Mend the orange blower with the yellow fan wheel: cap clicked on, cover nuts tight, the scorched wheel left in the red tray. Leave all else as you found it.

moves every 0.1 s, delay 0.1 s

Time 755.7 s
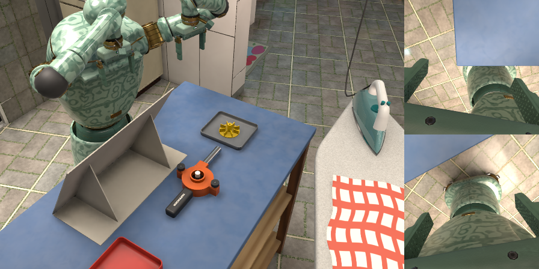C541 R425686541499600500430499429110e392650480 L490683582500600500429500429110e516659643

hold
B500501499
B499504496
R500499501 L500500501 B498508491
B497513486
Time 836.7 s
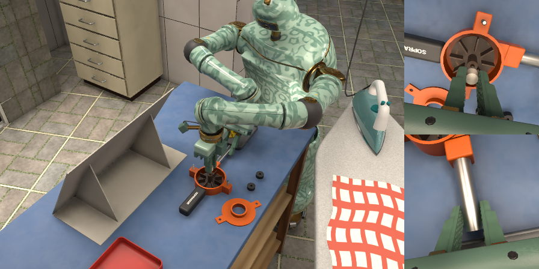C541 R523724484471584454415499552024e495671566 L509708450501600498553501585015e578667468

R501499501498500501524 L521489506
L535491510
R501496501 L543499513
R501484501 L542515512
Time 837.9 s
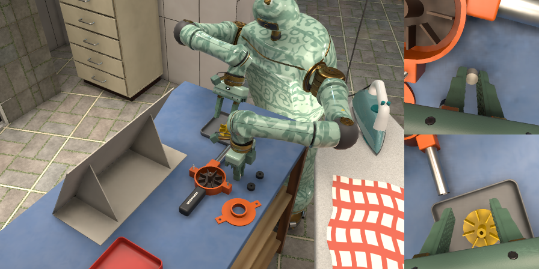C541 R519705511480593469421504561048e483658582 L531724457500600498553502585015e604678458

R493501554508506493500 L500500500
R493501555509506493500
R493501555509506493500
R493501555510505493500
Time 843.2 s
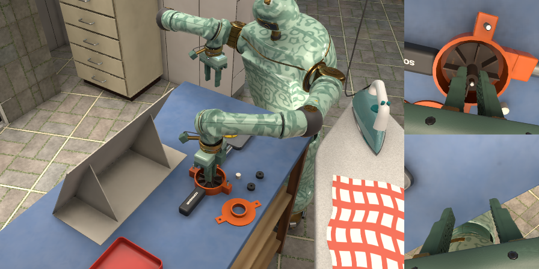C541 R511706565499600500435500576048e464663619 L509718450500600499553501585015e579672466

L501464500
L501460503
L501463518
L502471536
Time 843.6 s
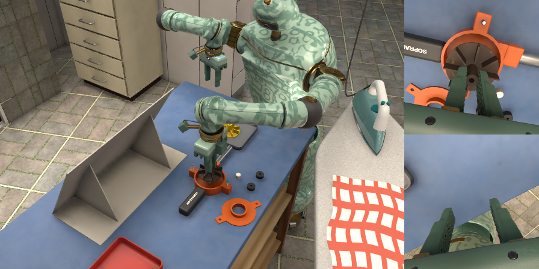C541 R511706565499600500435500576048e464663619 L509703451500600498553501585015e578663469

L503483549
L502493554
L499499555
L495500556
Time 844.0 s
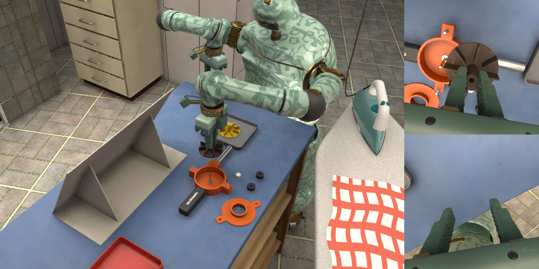C541 R511706565500600500435500576048e464663619 L509698471500600498553502585015e579661469

L490500555
L486500555
L482500553
L480500553
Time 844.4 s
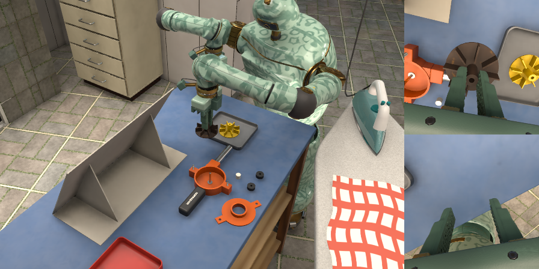C541 R511706565499600500435500576048e464663618 L504698494500600498553501585015e569661475

L479503551500500500500
L479509549e470509526
L481521544e471519523
L484532537
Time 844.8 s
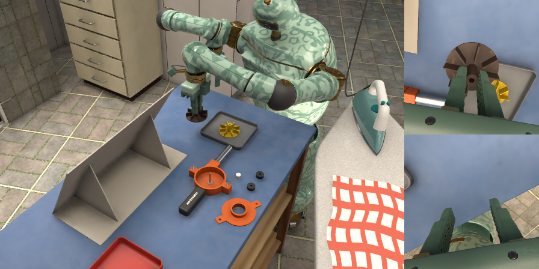C541 R511706565499600500435500576048e464663618 L493702517501600498553501585015e556665486

L490538523
L496538511
L500531503
L500520500
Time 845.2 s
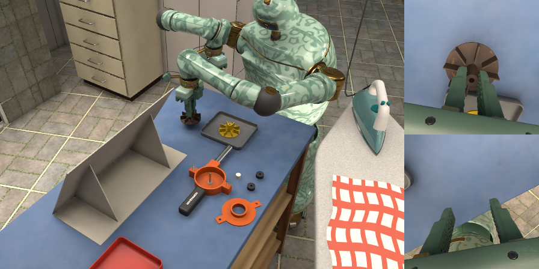C541 R511706565499600500435500576048e464663618 L490716524500600498553501585015e552675488

L501509500
L501502500
hold
hold
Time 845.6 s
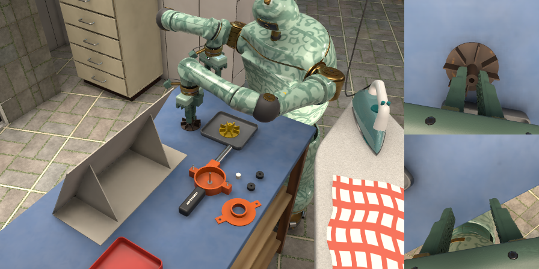C541 R511706565499600500435500576048e464663619 L490720523500600498553501585015e552677487

L500500500500500500517
hold
hold
L501499501
hold
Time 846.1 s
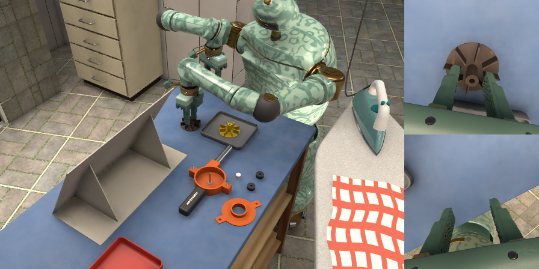C541 R511706565500600500435500576048e464663619 L490720523500600498553501585032e552677487

hold
hold
L502484499
L506470498500500500504
L520467495
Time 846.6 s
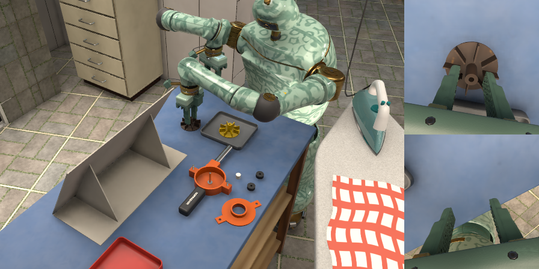C541 R511706565500600500435500576048e464663619 L491716523500600498553501585032e553673487

L535474490500500500506
L545485486
L549494485500500500503
L549500486
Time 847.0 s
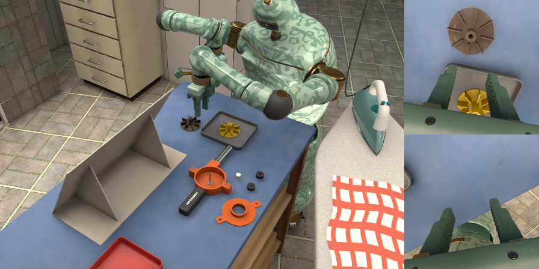C541 R511706565500600500435500576048e464663619 L505707519499600498553502585042e564670476

L547501487
L540502489
L531501491
L518501495
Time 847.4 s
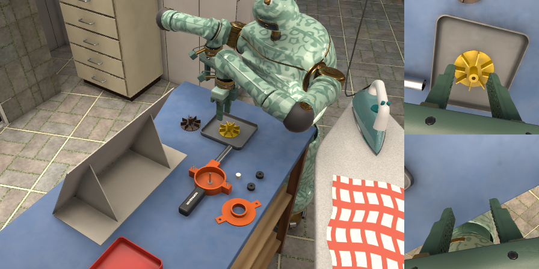C541 R511706565500600500435500576048e464663619 L523708514499600499553502585042e577672467

hold
hold
hold
hold
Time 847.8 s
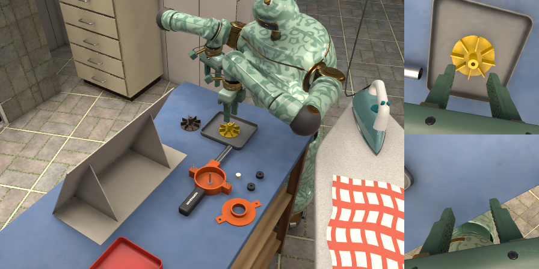C541 R511706565500600500435500576048e464663619 L526708513500600499553501585042e578672467

L500512501500500499490
L500525502
L500528502
L501522501
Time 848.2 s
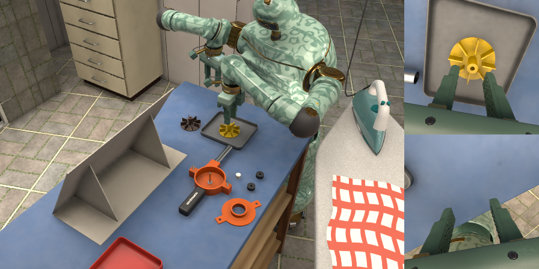C541 R511706565500600500435500576048e464663619 L526715513501600499553501585032e577678466

L501512500
hold
hold
L500499501499500501467
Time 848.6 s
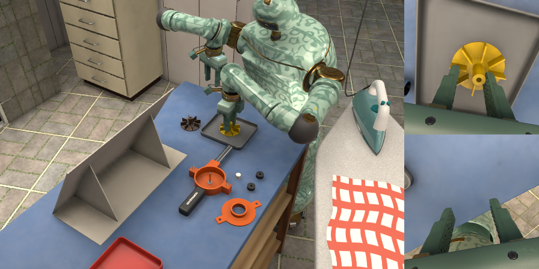C541 R511706565499600500435500576048e464663619 L526719513501600499553501585032e578680466

hold
L501499500500500500500
hold
hold
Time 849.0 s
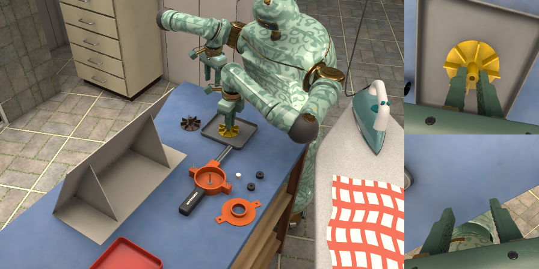C541 R511706565499600500435500576048e464663619 L526719513500600498553501585015e578680466

L500500501
hold
hold
hold
L500486500
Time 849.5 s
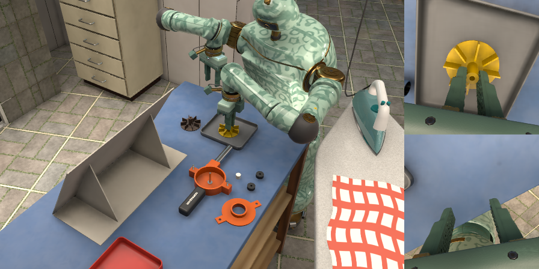C541 R511706565499600500435500576048e464663619 L526719513500600498553501585015e578680466

L500473498
L497463489
L494463478
L491472465
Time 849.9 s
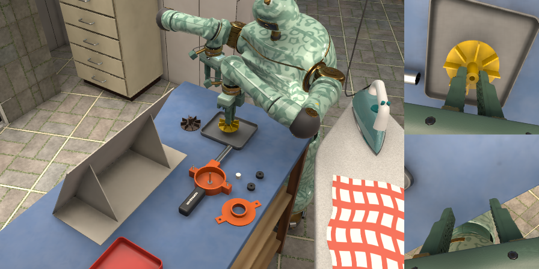C541 R511706565499600500435500576048e464663619 L525708510500600498553501585015e580670466

L488483456
L486492451
L486496450
L486498450
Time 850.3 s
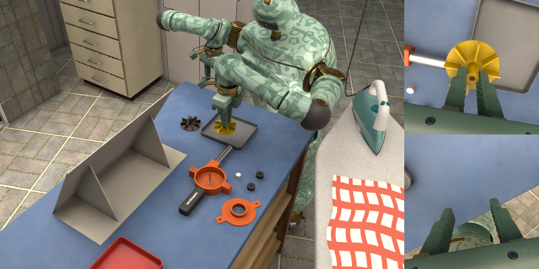C541 R511706565499600500435500576048e464663619 L520701491501600499553500585015e585665465

L486500450
L485500449
L485500450
L486500451
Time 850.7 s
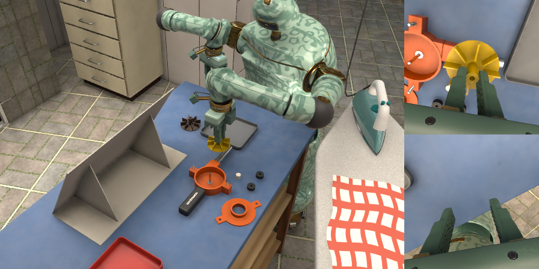C541 R511706565499600500435500576048e464663618 L514701470501600499553500585015e584664466

L487501455499501501500
L489503462
L492505473
L496504486
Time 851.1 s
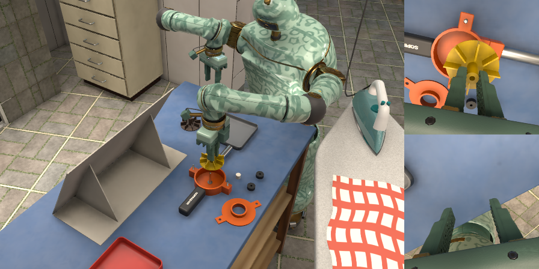C541 R511706565499600500435500576048e464663618 L510702452500600499553501585015e578663469

L499502495
hold
hold
hold
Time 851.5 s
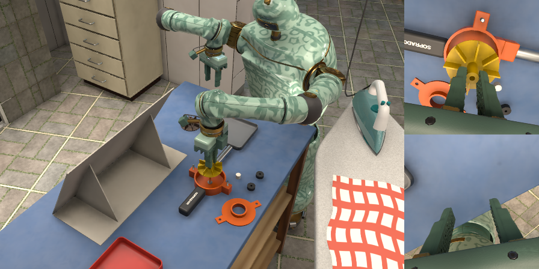C541 R511706565499600500435500576048e464663618 L509703450500600498553502585015e578664469

hold
L500499501
hold
L500499501
L500499501
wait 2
L502505500
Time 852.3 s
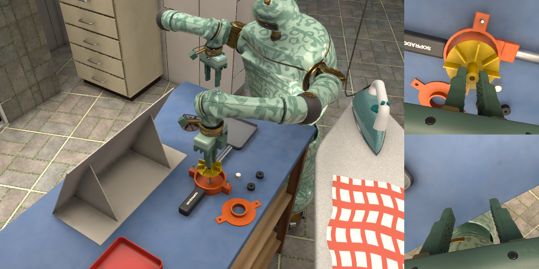C541 R511706565499600500435500576048e464663619 L509703450500600498553502585015e577664469

L503509500
L502510499
L501508499
L501508501
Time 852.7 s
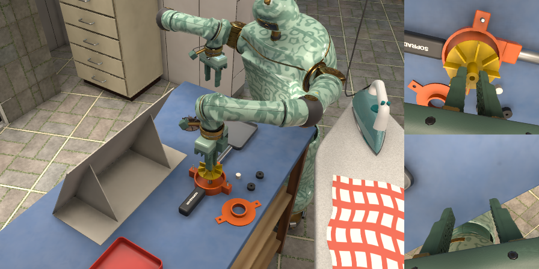C541 R511706565500600500435500576048e464663619 L509706449500600498553502585015e578666468

L501508501
L501505500
hold
L500499501
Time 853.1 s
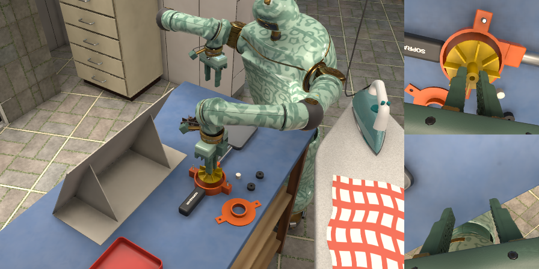C541 R511706565500600500435500576048e464663619 L509709449500600498553502585015e579668467

hold
L501501501
L501509501
L501518500
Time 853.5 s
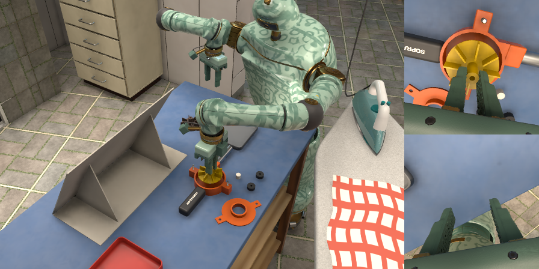C541 R511706565499600500435500576048e464663619 L509711449500600498553502585015e579669467

L501521500
L500517501
L500510501
L501503501500499500500
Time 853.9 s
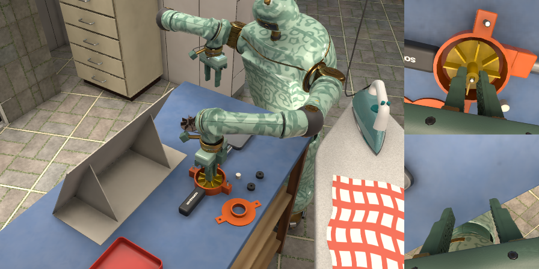C541 R511706565499600500435500576048e464663619 L509718449500600498553502585015e580673466

hold
hold
L501499500500500500517
hold
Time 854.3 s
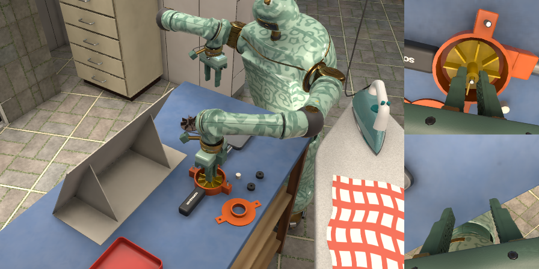C541 R511706565499600500435500576048e464663619 L509718449500600498553502585019e580673465

hold
L500499501
hold
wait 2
L502487501
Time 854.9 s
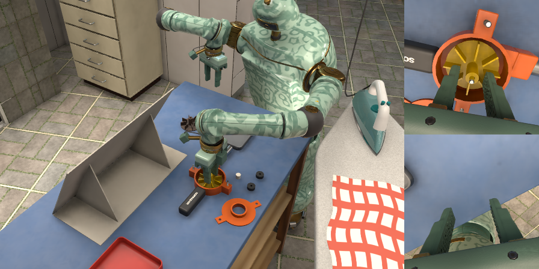C541 R511706565499600500435500576048e464663619 L509718450500600498553502585032e580673466

L505475502500500500505
L517472506
L530477509500500500504
L538487511
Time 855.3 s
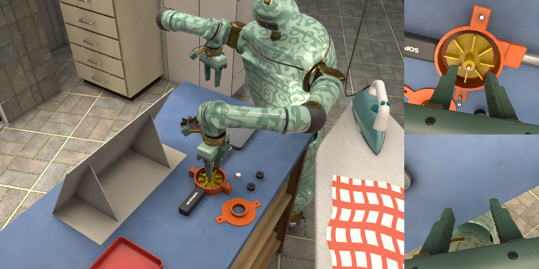C541 R511706565500600500435500576048e464663619 L514709451500600498553502585040e586668464

L540495512
L535500511
L527500508
L515500505
